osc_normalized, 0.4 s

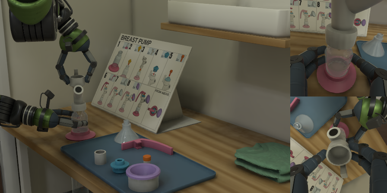R 545 130 990, 2 1 -100, -62 78 -1, 41, tips 0 -30 145, 12 28 146, -12 29 146. L 543 132 853, 92 -28 -28, -29 -96 -1, 43, tips 0 30 144, 12 -30 146, -12 -30 146. Base. Camera -460 -938 1334, 75 60 -27, 62 -79 -2

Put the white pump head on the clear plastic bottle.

[-0.002, -0.001, 0.001, 0.000, 0.000, 0.000, 0.16, 0.000, -0.064, 0.004, 0.000, 0.058, 0.004, 0.000, 0.060, 0.004, 0.000, 0.000, 0.000, 0.000, 0.000, 0.000, 0.55, 0.000, 0.000, 0.000, 0.000, 0.000, 0.000, 0.000, 0.000, 0.000, 0.000, 0.000, 0.000]
